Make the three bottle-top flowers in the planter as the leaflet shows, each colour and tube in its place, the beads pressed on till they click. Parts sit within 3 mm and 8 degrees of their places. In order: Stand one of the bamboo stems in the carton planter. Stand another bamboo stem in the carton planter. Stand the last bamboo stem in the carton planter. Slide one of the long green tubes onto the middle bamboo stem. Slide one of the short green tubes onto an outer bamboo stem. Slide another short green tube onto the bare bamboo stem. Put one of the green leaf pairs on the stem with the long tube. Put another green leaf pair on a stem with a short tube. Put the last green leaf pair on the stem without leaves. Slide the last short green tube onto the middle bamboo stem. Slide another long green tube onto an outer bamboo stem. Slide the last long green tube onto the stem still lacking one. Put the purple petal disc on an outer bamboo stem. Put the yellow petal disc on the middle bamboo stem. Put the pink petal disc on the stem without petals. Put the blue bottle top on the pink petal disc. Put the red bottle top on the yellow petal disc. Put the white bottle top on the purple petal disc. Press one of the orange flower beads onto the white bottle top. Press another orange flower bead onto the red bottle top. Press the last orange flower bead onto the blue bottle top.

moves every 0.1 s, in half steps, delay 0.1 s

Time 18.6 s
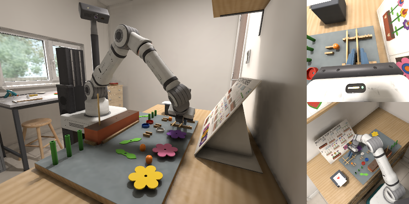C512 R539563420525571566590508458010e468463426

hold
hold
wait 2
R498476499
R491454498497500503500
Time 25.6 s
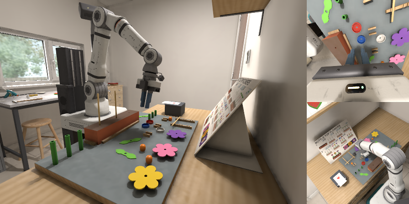C512 R491543414486599493579506440019e433433459

R558514514531494476500
R558514514531494476500
R557514517533494478500
R557514517533492478500
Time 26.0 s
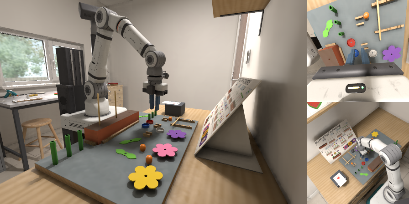C512 R503546417503599515583506445019e438436453

R559512516532492476500
R558510514531494476500
R556510515531494476500
R556510515533494478500
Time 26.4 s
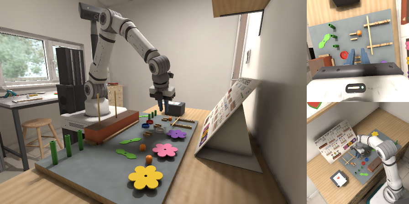C512 R516548420516591537587505451019e446440445

R556510513533494478500
R554510513531494478500
R546512514525496480500
R534518509518496484500
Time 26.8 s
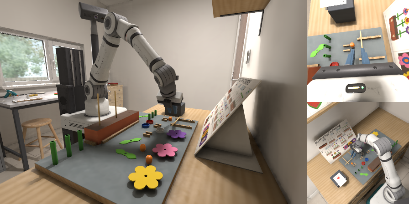C512 R527550423527577558590502456019e454447437

R520520505512498490500
R509518503
R501510502
R498504501
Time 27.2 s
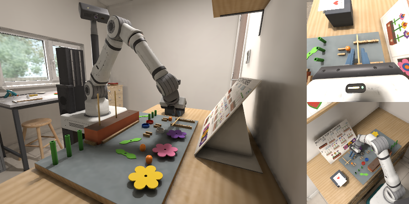C512 R531554424530571563590500457019e459452432

hold
R500500500
hold
R500508500
R500524500
R500536500502500499500
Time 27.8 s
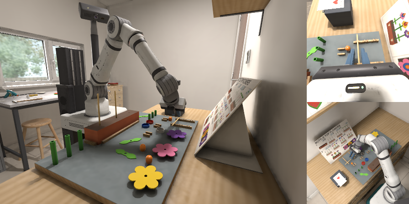C512 R531555424530571563590500457019e459453432

R500538500
R500530500
R500518500
R500508500
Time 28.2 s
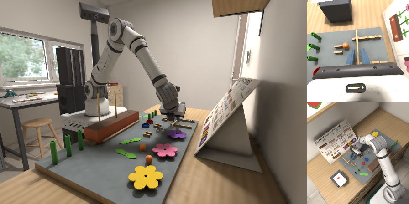C512 R531562424531571564590500457019e462456429

hold
hold
R498500501500500500481
hold
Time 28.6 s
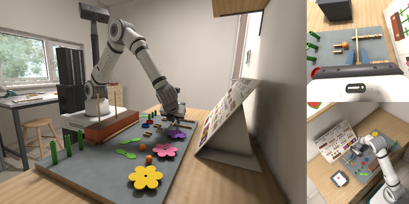C512 R531563424531571564590500457019e462457429

hold
hold
hold
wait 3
R498474501498500501500
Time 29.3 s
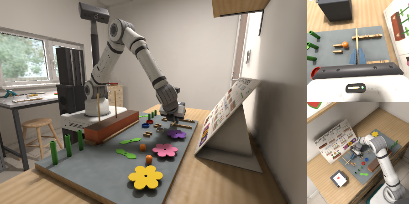C512 R531563424531571564590500457005e462457429

R492450500495500504500
R471440502486502510500
R453448503475504516500
R442454502468504520500
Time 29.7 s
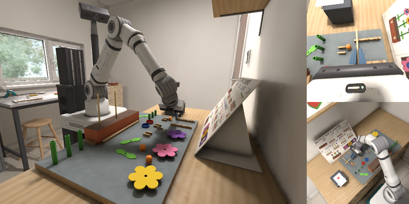C512 R528556424529574560590501456005e458451433

R438458504467504522500
R440462503469504522500
R440462503469504522500
R438460502467504522500
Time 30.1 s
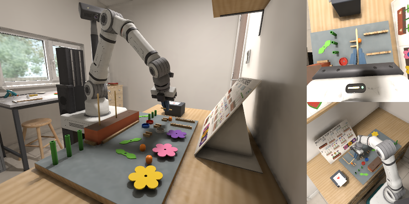C512 R516547425519589541588503453005e445440446

R438460502467506522500
R438460502467506522500
R440458501467504522500
R440458503467504522500
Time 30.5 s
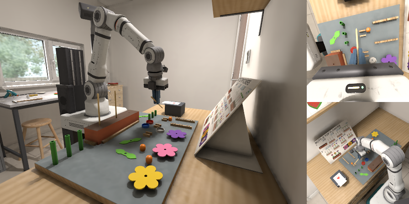C512 R503539425506598518585504448005e433433458

R438458504469504522500
R438456502469506522500
R438456502469506524500
R438454502468504524500
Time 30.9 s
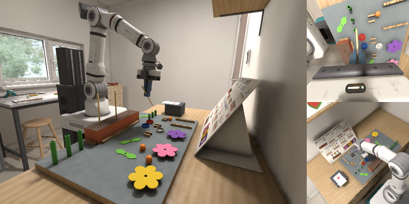C512 R491530425492600495583504444005e422430467

R438456502467504522500
R442460502467506522500
R446468501469506522500
R454482501469504522500
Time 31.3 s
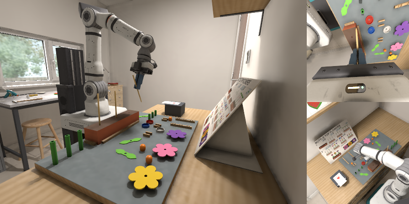C512 R478521426476593473580503440005e413429472

R460496499469504522500
R472518498469506522500
R484536496471506521500
R493544496477504515500
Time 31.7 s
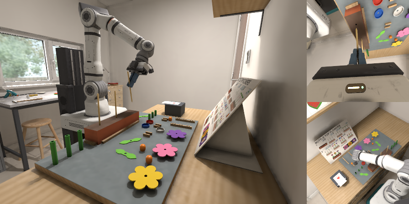C512 R470520426462580454577500437005e413429472

R496542499486502510500
R498532501
R500520500498500501500
hold
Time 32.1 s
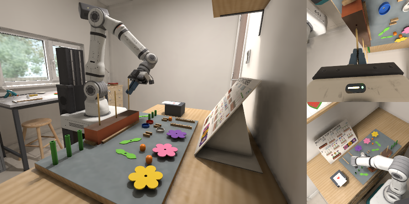C512 R469528425454571446576500435005e423430471

hold
R500500500
hold
R500502500
R500508500
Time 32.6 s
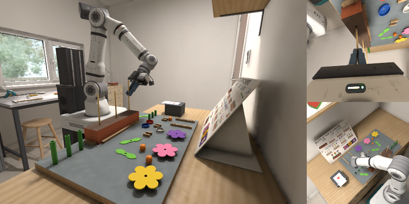C512 R469529425455571446576499435005e424430471

R500516500
R500522500
R500526500
R500532500
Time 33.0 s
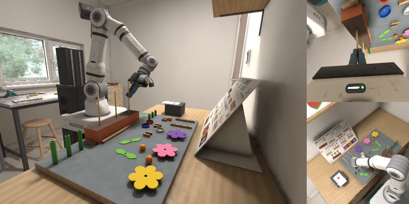C512 R469532425455571446576499435005e426431470

R500536500
R500530500
R500520500
hold
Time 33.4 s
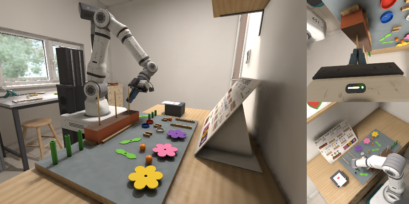C512 R469539425455571446576499435005e431432469

R500502500
hold
hold
R500502500502500499511
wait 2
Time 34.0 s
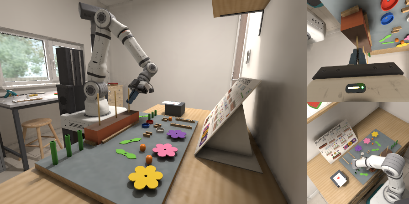C512 R469540425455571446576499435007e432432469

hold
R506488507
R518470520
R522446525502498499500
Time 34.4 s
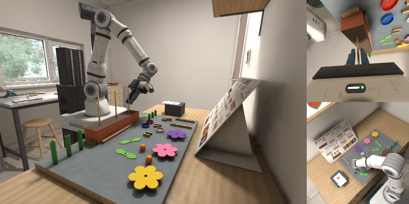C512 R469539425455571446576499435016e432432469

R518422520506492498500
R507404502513486496500
R495396485519482494500
R483404463521480494500
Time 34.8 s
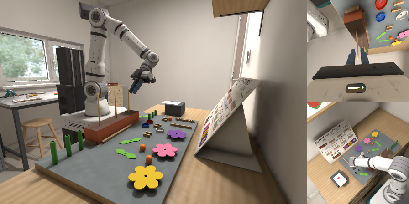C512 R473525429459575447579501439016e420430472

R475418443523478493500
R466438427523476493500
R459462412523478493500
R455484405521480494510
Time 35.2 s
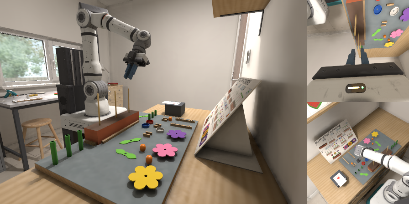C512 R468507418471585455588506453016e403430476

R454502401517480495500
R452514401515482494500
R452520401515484495500
R452522401515484495500
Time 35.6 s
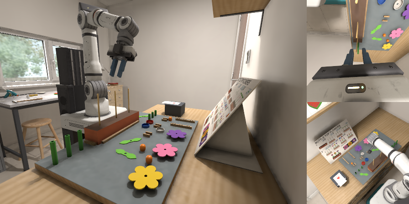C512 R458506398480591464594507467026e403430479

R452524401515484495500
R450522402515484495500
R452522400515484495500
R452528401515482495500
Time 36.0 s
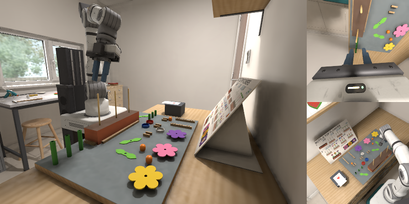C512 R448510378487596474597507479026e411429471

R453534403517482495500
R456548413519482494500
R462568421519482494500
R470584442519480494500
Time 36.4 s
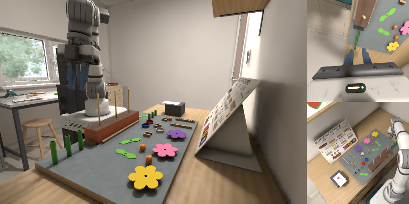C512 R439517359494599485600505492026e416432452

R481594464517482495500
R491590484513486496500
R496576495510490497500
R500552500
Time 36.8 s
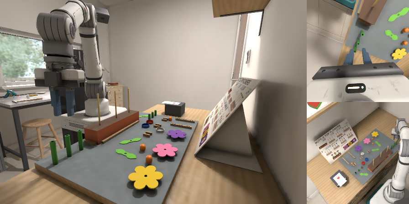C512 R434535350499600497600501505026e418438434

R501530502502498499500
R501514502
hold
hold
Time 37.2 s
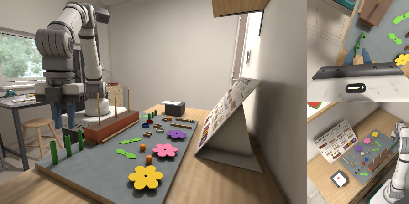C512 R434543350500600500600500508026e418440430

hold
R502518499
R502536499
R502544499
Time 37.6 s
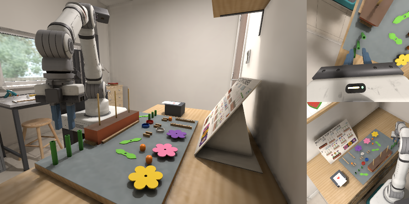C512 R434544350500600500600500508026e418440429

R502536499
R500526500
R500514500
hold
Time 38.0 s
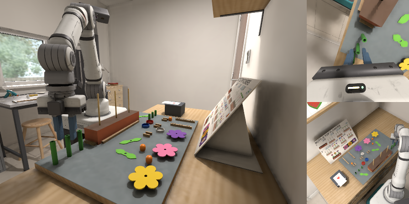C512 R435552349500600500600500508026e419442425

hold
R500500500500500500482
hold
hold
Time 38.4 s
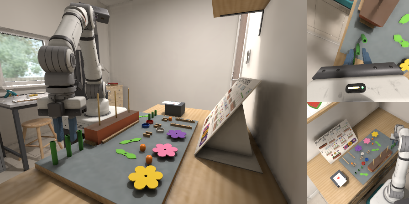C512 R434552349500600500600500508024e419442425

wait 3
R500500500500500500495
hold
hold
R500476500
R500450500
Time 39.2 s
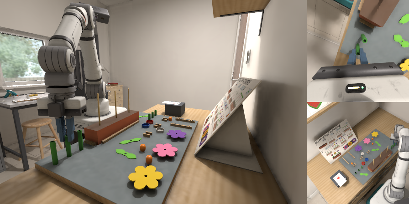C512 R434552349500600500600500508011e419442425

R500420500
R500406500
R501396504
R503396512
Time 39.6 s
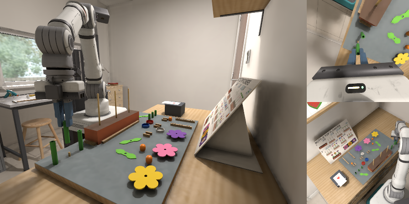C512 R434538349500600499600500508011e418439431

R511398522
R516402533
R522410548
R526420561
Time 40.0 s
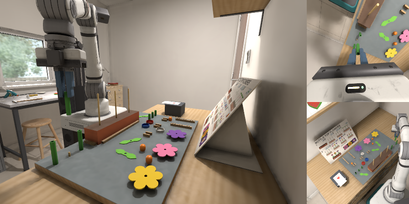C512 R436517354500600499600501508011e417435442

R532434572
R536446581
R540458586
R542468592
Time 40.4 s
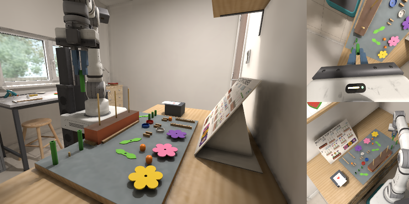C512 R443502368499600499600501508011e415431456

R542476594
R543484596
R541496590
R536508579
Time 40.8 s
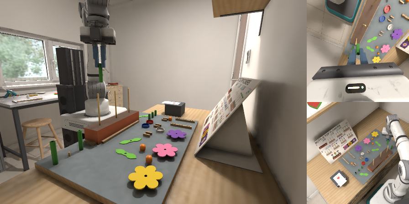C512 R451497388499600499600501508011e411429471

R526524553
R515536529
R508532512
R504518505
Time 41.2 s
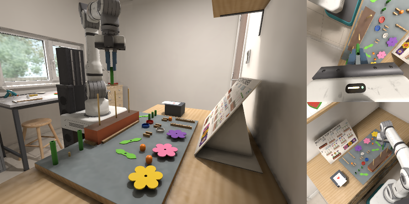C512 R457501400499600499600501508011e407429477

R501506504
hold
hold
hold
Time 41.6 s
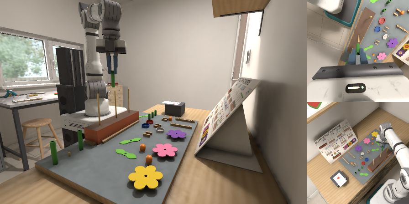C512 R457504401500600500600500508011e407429477

R504508505
R506518513499500498500
R505520511
R502514506
R502512499
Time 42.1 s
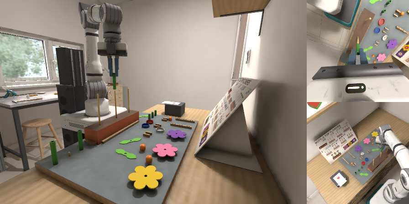C512 R458506402500600499600500508011e407429478

R500512500
hold
hold
R500500500
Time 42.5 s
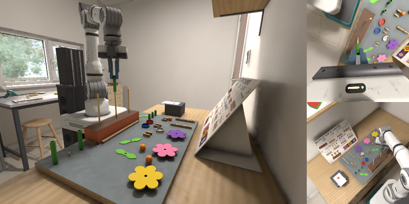C512 R458509403501600499600499508011e407429478

hold
R500504500
R501520502
R501540504
R501564504
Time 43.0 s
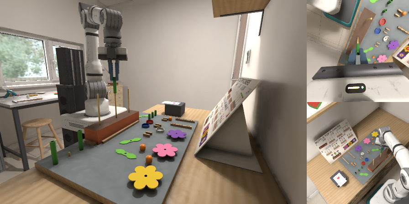C512 R458511403501600499600499508011e407429477

R501580502
R501588502
R501586502
R500572500
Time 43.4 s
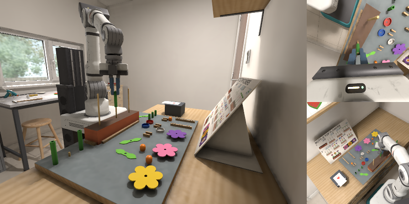C512 R458528403500600500600500508011e410429473

R500554500
R500534500
R500520500
hold
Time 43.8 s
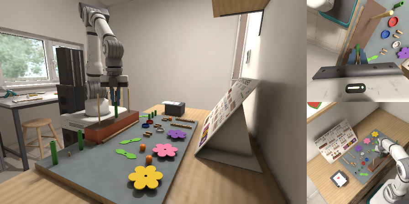C512 R458538403501600500600499508011e414429468

hold
hold
R500500500500500500513
hold
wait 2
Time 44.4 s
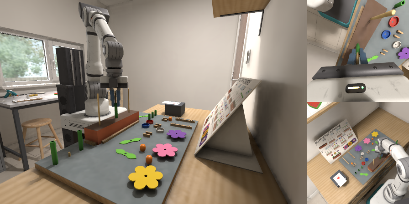C512 R458539403501600499600499508011e414429467

hold
hold
R499490511
R497472526
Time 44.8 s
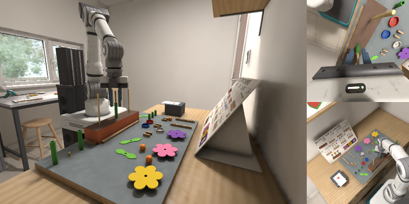C512 R458539403501600499600499508024e414429467

R499448538502498499500
R501428537505494503500
R515418535509488503500
R539418539514482506500
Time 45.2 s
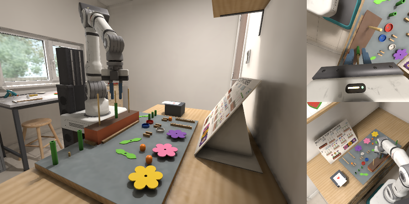C512 R458529409500600501600500509024e408429475

R562434546519478507500
R581462555519478507500
R591488561518480505500
R593506562518480505500
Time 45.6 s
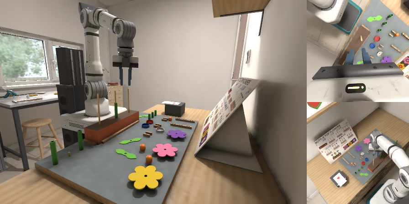C512 R469516419495599511597502523024e409429474

R588526559519478507500
R581548555521476506500
R569572549521476506500
R551590537520478505500
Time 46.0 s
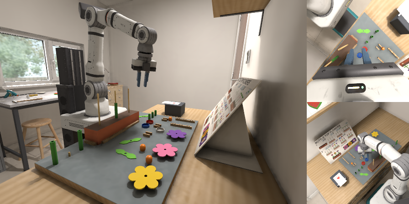C512 R487520431487597522592503538024e422430465

R533600526518478505500
R517602516518480505500
R509590508514484504500
R501572504509490502500
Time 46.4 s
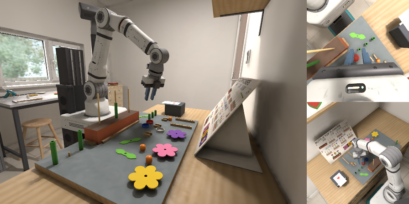C512 R495540437479592532585501553024e439435457

R498548501
R498530501
R500514500
hold
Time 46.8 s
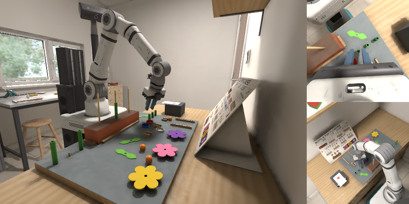C512 R495551438476591534582500557024e447439452

hold
R500518500
R500536500
R502542499
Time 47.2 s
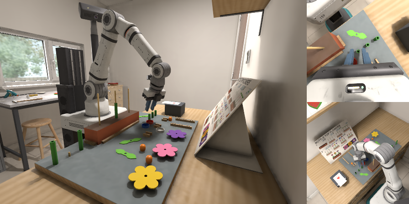C512 R495553438477591534582500557024e448439452

R500536500
R500526500
R500514500
hold
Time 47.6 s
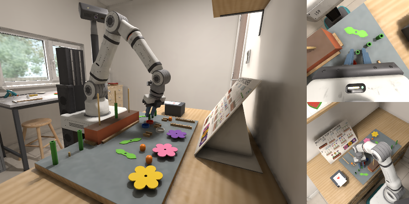C512 R495561438476591534582500557024e452442449

hold
R500500500500500500484
hold
hold
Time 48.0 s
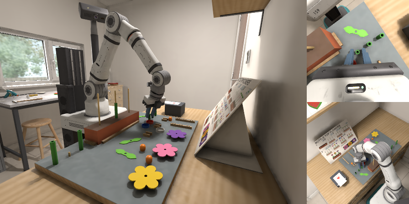C512 R495561438476591534582500557020e452442449

hold
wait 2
R498500501500500500495
hold
hold
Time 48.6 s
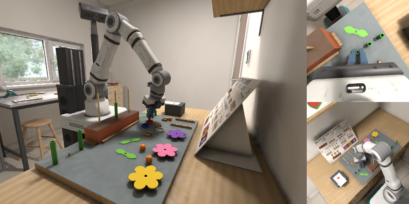C512 R495561438476591534582500557011e452442449

hold
R500476500
R500450500
R500420500
R500406500
